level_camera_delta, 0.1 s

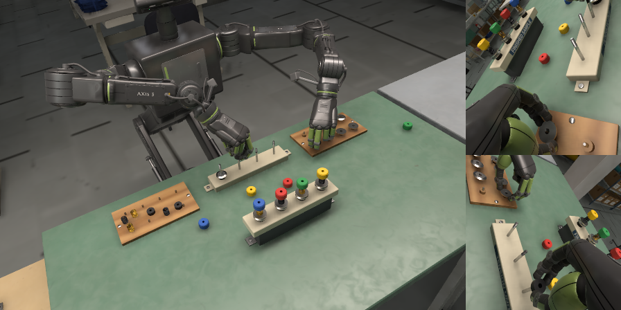R -52 657 733, 0 100 0, 95 1 -31, 14, tips 15 32 124, 24 60 125, 5 60 125, -10 43 56, -22 42 51. L 188 714 826, -1 100 -2, 32 2 95, 26, tips 15 -25 124, 24 -66 125, 7 -67 125, -10 -40 65, -21 -39 59. Base. Camera 743, -7 67 74, 100 10 0

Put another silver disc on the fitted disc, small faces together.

R500507500500500500487t502515495i498492497m500492497r500500500l501499500 L500500500500500500484t502483495i499507497m499508496r500500497l501499497 B500500500
